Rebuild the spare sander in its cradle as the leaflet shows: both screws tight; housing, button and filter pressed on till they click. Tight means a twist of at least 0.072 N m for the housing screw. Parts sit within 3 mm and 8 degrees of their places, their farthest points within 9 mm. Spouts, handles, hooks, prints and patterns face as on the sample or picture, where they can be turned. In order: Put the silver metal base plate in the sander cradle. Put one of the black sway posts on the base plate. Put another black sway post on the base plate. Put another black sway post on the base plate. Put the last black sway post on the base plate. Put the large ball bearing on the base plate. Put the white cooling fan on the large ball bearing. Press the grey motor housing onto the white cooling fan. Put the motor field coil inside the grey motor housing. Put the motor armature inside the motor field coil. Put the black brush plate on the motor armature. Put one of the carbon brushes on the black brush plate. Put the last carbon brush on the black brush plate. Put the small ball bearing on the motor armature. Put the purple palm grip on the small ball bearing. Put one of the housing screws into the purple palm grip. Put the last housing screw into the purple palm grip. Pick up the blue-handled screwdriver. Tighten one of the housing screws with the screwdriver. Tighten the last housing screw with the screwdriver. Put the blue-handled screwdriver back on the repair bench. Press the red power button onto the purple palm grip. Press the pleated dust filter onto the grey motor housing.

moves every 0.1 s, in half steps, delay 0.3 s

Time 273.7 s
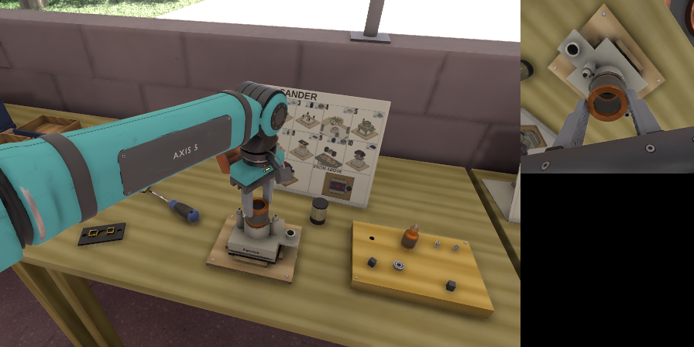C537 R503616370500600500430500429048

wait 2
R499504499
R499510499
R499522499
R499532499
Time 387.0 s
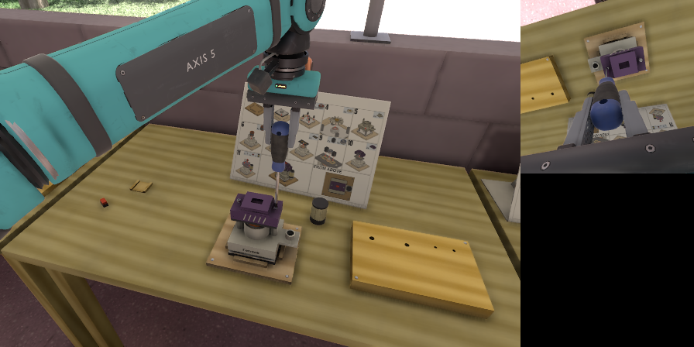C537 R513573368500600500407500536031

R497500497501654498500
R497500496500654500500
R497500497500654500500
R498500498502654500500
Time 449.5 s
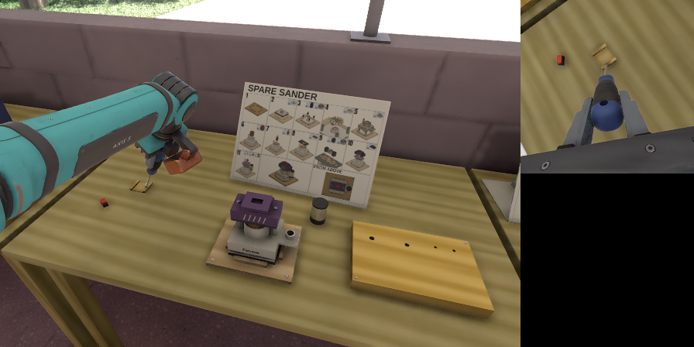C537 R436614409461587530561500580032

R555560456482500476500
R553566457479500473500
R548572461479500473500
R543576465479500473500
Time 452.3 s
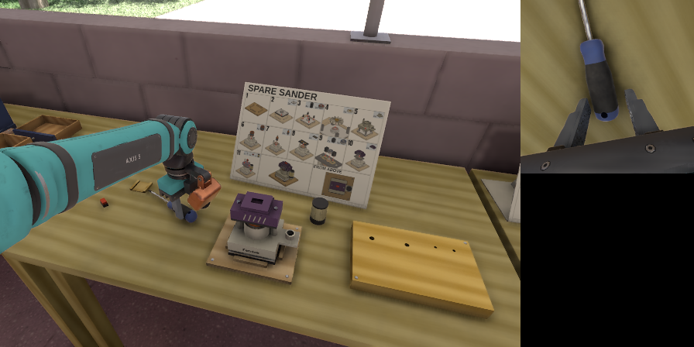C537 R456642395500600500560500580046

R354492527500510500497
R333496531500512500500
R322498532500514500497
R318500533500514500500
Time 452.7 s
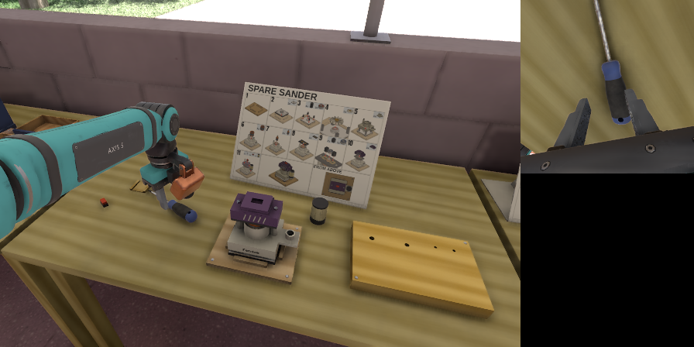C537 R441636398500600500564500577042

R324500533500514503497
R335502530500512503500
R362508524500510503500
R398516516501508501500
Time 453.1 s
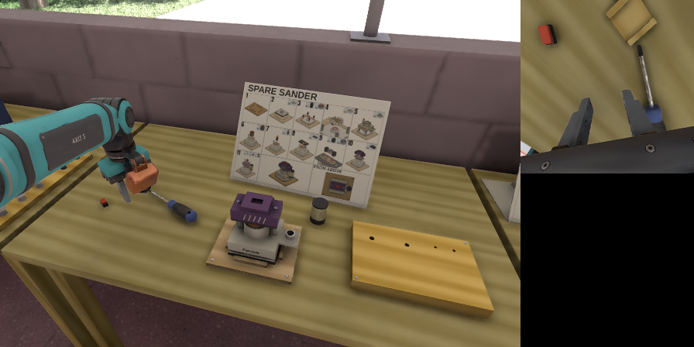C537 R417636402501600500568499573036

R435518509
hold
R486504500500502503497
hold
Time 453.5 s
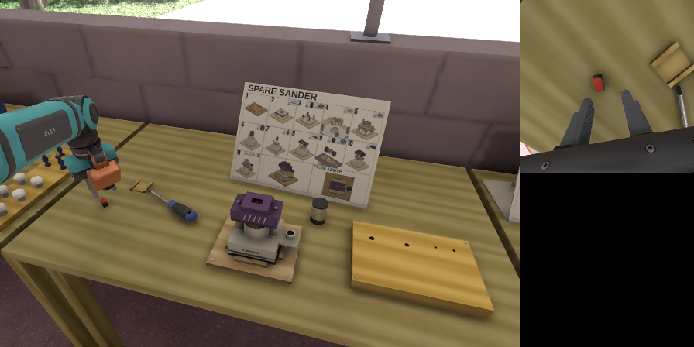C537 R396638407501600500572499569036

hold
R501498499500500500500
hold
hold
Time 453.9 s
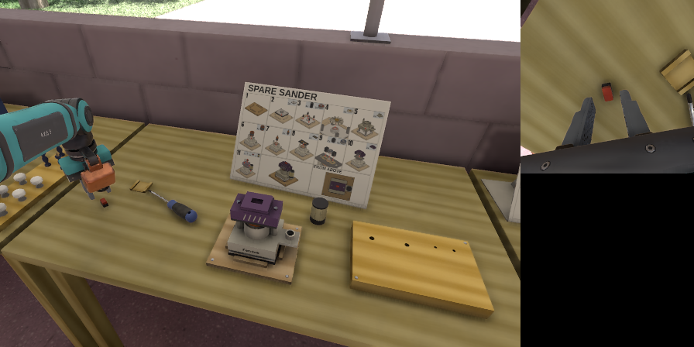C537 R393639407500600500573500568033

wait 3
R503498497
hold
hold
R504506496501502501500
R505516494
R504524493501504501500
R503526494
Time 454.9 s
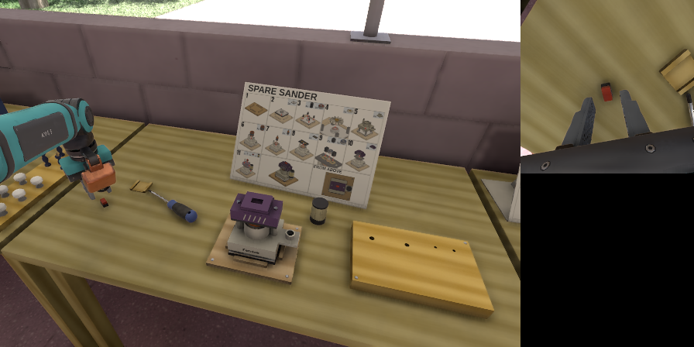C537 R393639407500600500573500568033

R501526496
R501526499500500500500
R501518499
hold
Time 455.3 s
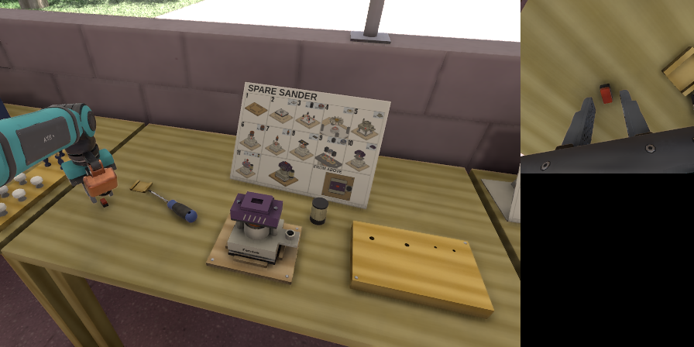C537 R394642406500600500574500567033

hold
R500498497500500500467
hold
hold
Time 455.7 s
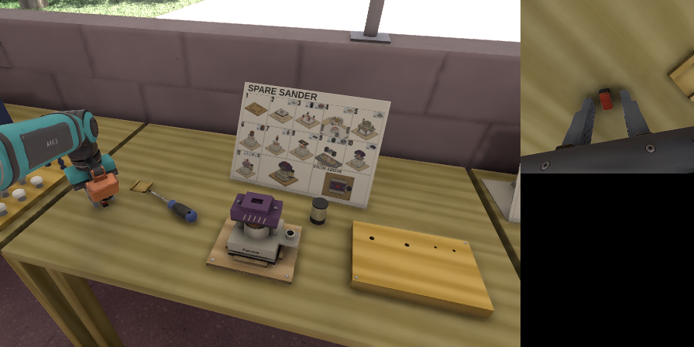C537 R394646407500600500574500567033

hold
hold
hold
R503484497
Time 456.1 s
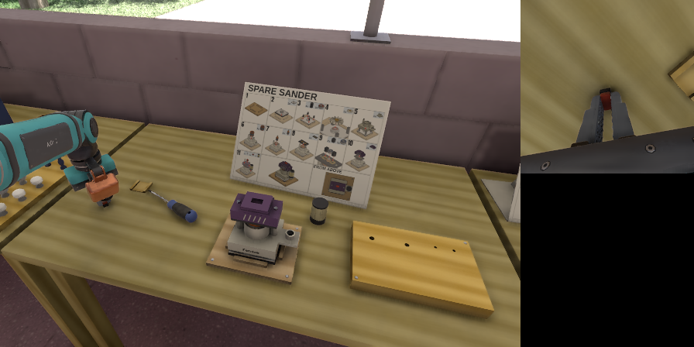C537 R394646406500600500574500567012

R507468495
R525438490500496500500
R549412482500492500500
R586392470500486500500
R619380458500482500500
R645376451500478500500
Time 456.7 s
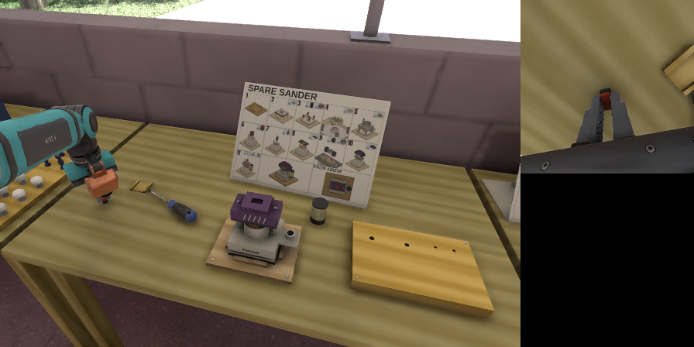C537 R395641406500600500574500568012

R659374445501476499500
R668376443500474497500
R672380442500474497500
R673396441500474497500
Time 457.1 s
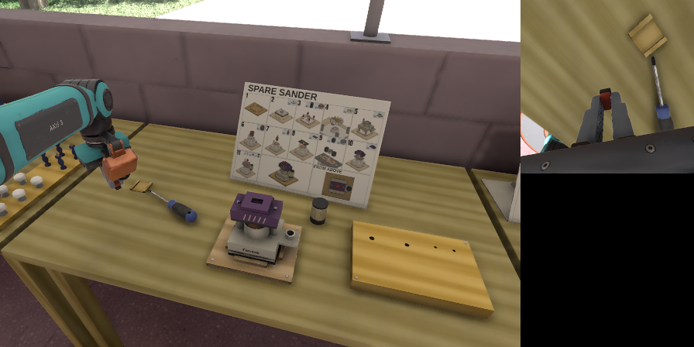C537 R413623400499600500567501574012

R673418441499474498500
R672446442499474498500
R672472442499472498500
R673488442499472498500
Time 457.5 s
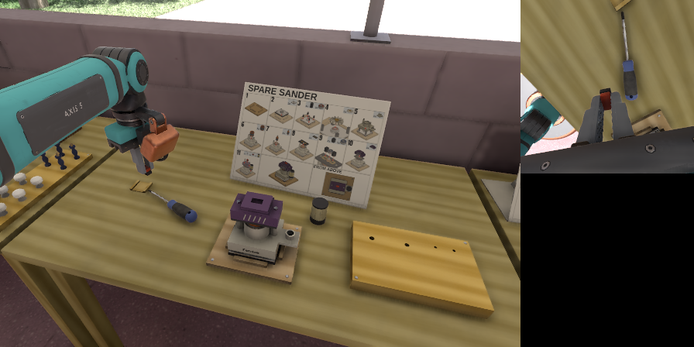C537 R439605392499600501556500583012

R673498442501472497500
R672498442500474496500
R670500444500474496500
R654500449499476496500
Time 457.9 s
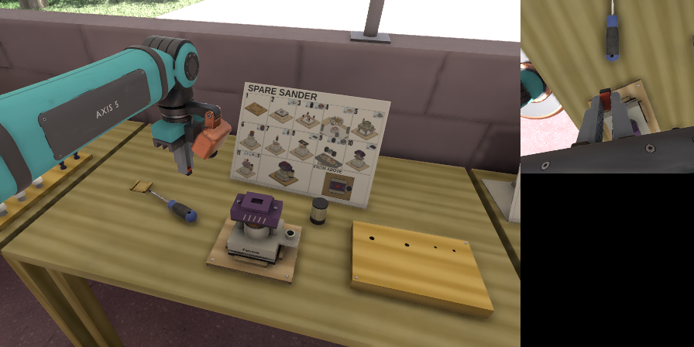C537 R466600383498600500543500590012

R635502455499480498500
R600510465499484498500
R568520476
R536530486499494498500
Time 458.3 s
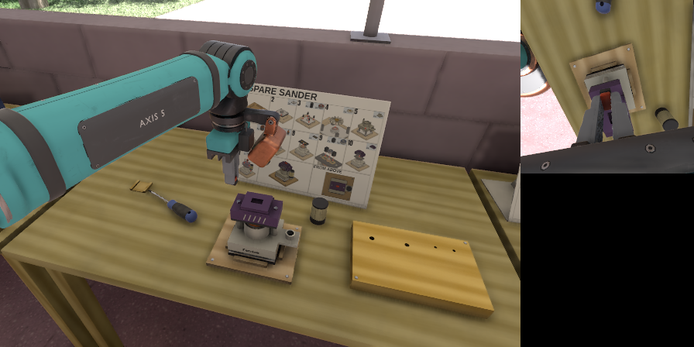C537 R491600375499600500530500595012

R515532494
R503524497
hold
hold
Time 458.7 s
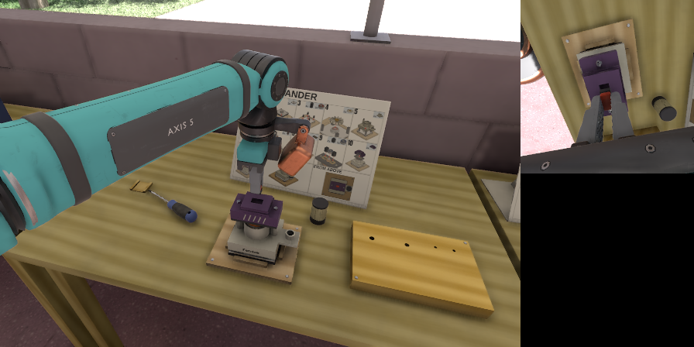C537 R502604371500600500524500597012

hold
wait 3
R496498499
hold
hold
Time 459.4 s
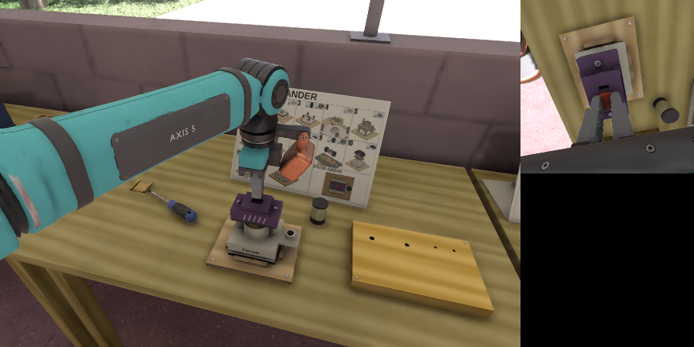C537 R503606371500600500524500597012

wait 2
R499500496
R501502496
R501506494
R501508494
R499508496
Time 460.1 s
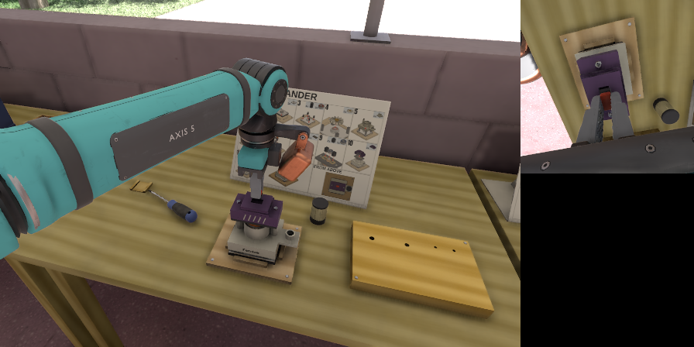C537 R502606371500600500524500597012

R499508496
R498508499
R498508499
R498506499
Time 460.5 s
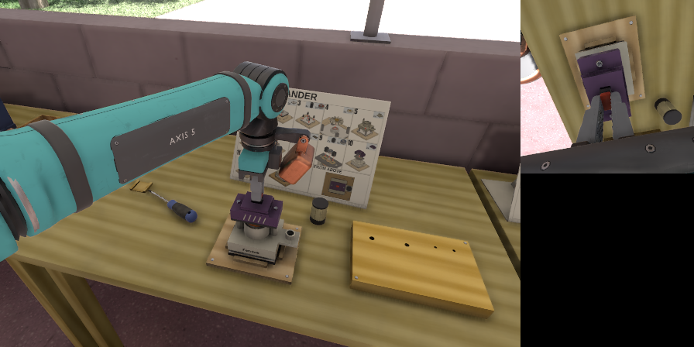C537 R503608370500600500524500597012

hold
hold
hold
R500502498
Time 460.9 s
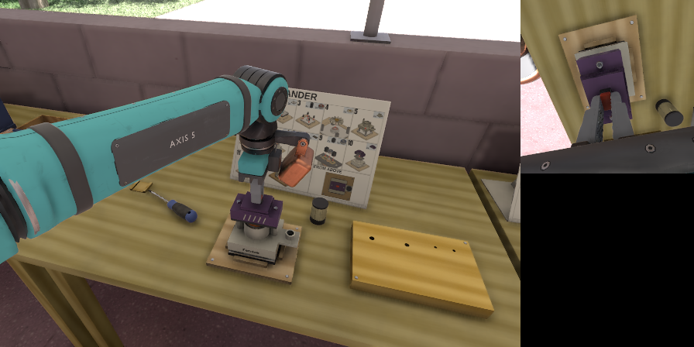C537 R503609370500600500524500597012

R500508498
R500516498
R498522499
R498526499
R498530499
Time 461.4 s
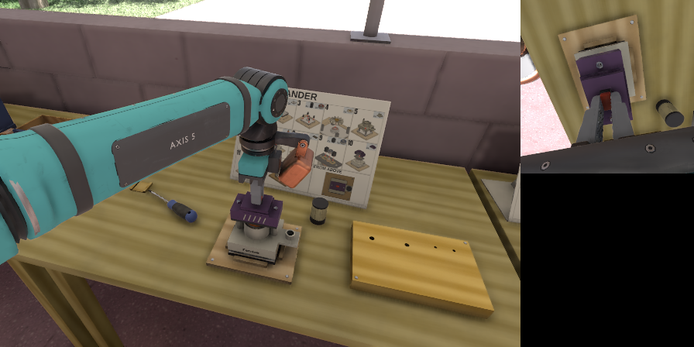C537 R503610370500600500524500597012

hold
hold
R500522498
R500512498
R500504498
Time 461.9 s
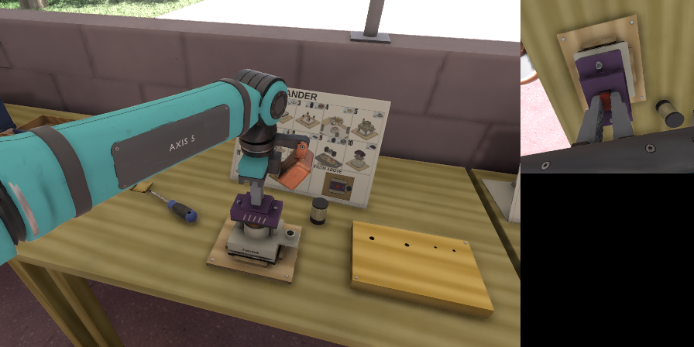C537 R503610370500600501524499597012

R498496499
hold
hold
hold
R498494499500500500510
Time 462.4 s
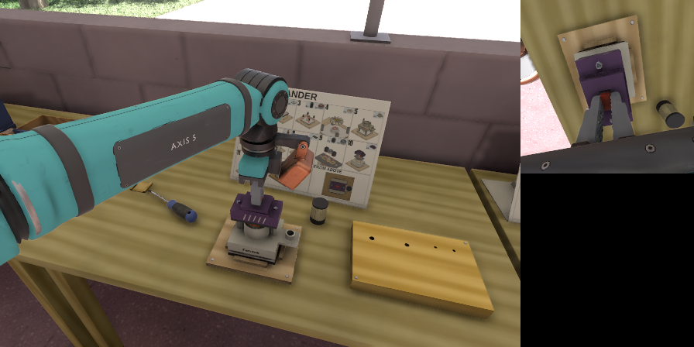C537 R503610370500600500524500597012

R500494498500500500508
R500496498
R500498498
R498496499
R498486499
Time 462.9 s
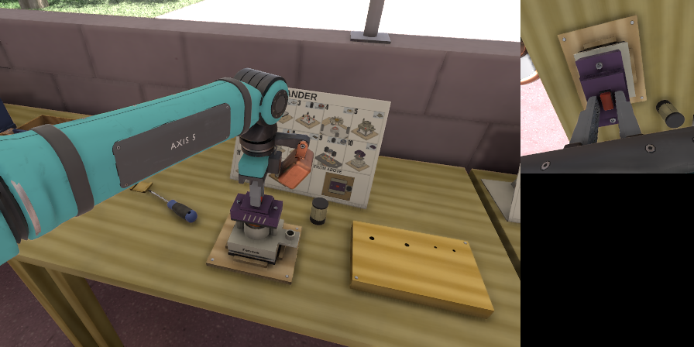C537 R502610370500600500524500597020

R500472498
R502456500
R509446504
R529454516
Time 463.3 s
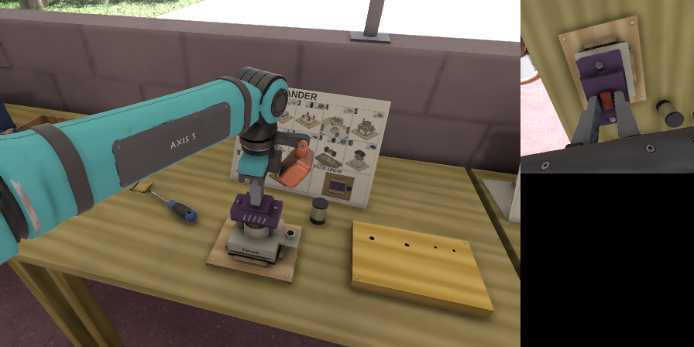C537 R502609370500600500524500597020

R553476530
R586510549
R613542565500500500540
R634574574500500500540
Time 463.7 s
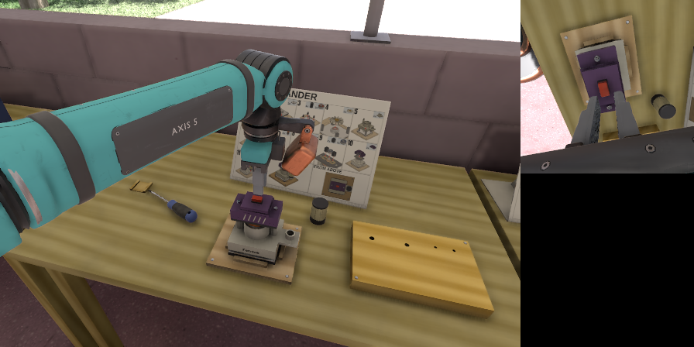C537 R505602371500600500524500597020

R641596579500500500532
R635602574
R620600567
R591578552
